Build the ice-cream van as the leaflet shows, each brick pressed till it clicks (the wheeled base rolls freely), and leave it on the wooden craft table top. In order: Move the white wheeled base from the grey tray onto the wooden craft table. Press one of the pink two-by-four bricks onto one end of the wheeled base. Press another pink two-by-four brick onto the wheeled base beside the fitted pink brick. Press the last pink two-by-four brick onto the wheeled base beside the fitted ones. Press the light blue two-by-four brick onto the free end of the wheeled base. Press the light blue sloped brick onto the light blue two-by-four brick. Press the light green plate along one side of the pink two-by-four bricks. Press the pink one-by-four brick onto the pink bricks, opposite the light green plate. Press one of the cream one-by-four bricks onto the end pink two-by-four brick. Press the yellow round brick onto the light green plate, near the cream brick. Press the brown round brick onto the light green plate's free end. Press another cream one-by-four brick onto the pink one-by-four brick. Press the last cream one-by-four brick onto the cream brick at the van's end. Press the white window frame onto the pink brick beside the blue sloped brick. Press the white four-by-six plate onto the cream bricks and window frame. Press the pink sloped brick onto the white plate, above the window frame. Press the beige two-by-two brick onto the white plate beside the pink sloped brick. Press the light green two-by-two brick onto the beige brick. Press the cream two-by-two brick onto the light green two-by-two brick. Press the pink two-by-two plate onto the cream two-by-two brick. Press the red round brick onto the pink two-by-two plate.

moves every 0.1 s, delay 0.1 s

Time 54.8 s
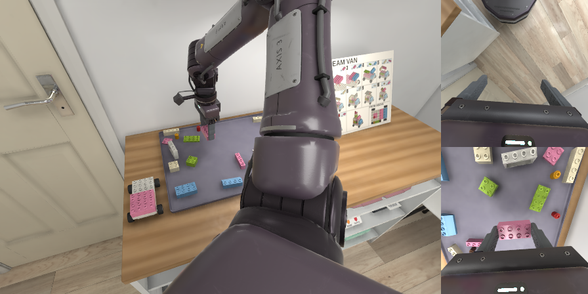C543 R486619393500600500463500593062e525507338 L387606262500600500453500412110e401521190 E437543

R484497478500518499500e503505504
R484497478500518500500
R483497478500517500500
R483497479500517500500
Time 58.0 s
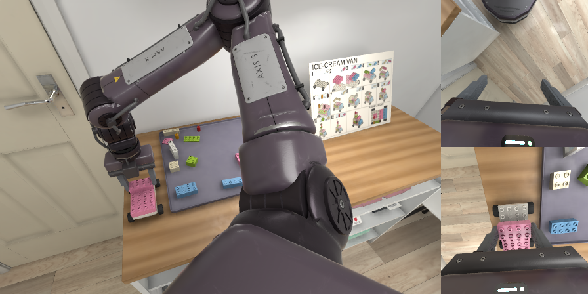C543 R441625340500600499596501529062e507519346 L387606262500600500453500412110e401521190 E437543

R501504497
R501503497
R501502497
R501503497
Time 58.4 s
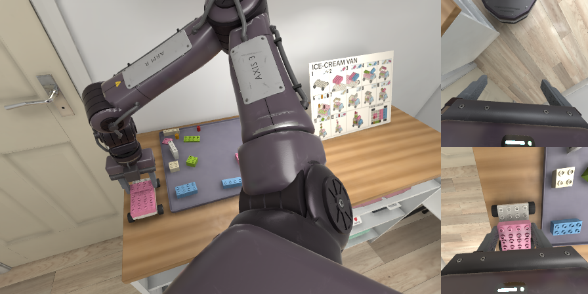C543 R441627339500600499596501529062e507520346 L387606262500600500453500412110e401521190 E437543

R502505498
R502508498
R503511498
R503513499500500499500
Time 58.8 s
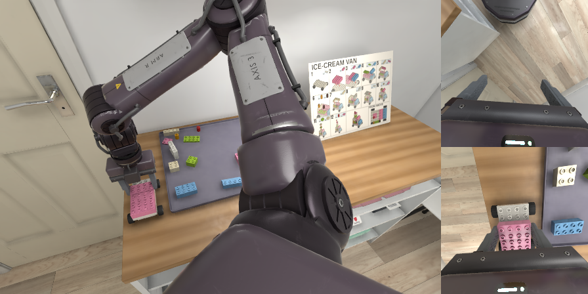C543 R441628339499600500596501530062e506520346 L387606262500600500453500412110e401521191 E437543

R503512499
R503511499
R502506501
R501501501
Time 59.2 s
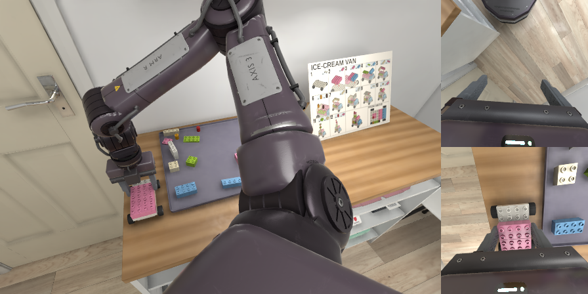C543 R441629339500600500596500530062e505520347 L387606263500600500453500412110e401521192 E437543

R501500500
hold
hold
hold
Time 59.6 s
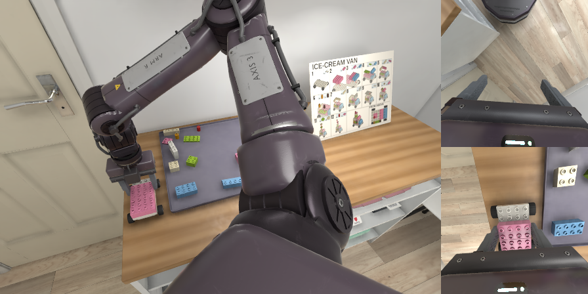C543 R441628339500600500596500530062e506520346 L387606262500600500453500412110e401521190 E437543

hold
hold
hold
hold
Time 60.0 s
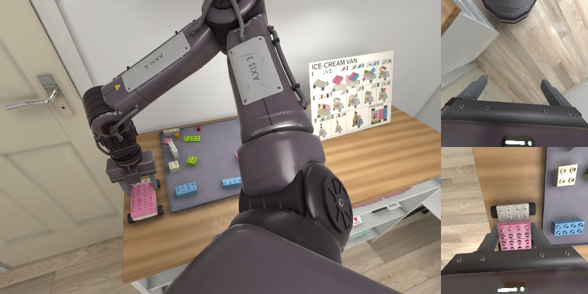C543 R441628339500600500596500530062e506520346 L387606262500600500453500412110e401521190 E437543

hold
hold
R501500499500500500511
hold
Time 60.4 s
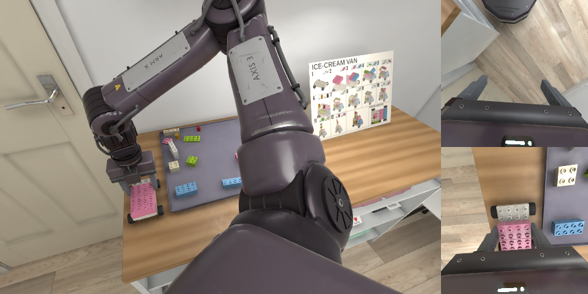C543 R441628339500600500596500530062e506520346 L387606262500600500453500412110e401521190 E437543

hold
hold
hold
hold
